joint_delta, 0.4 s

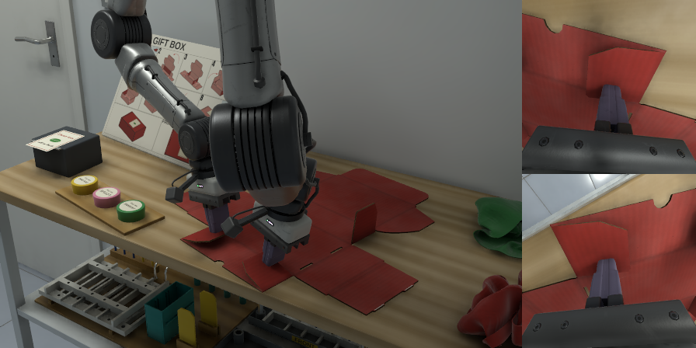R joints -5 32 -64 96 21 -58 33, 137 -125 877, -9 19 -98, -41 89 21, 0. L joints -17 18 -63 92 -9 -57 93, 72 16 877, 9 -19 -98, -41 88 -22, 0. Torso joints 686. Base. Camera -170 -1025 1472, 27 87 -42, 95 -30 0

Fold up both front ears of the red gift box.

R499492490506448470535500 L503486503499504448491500
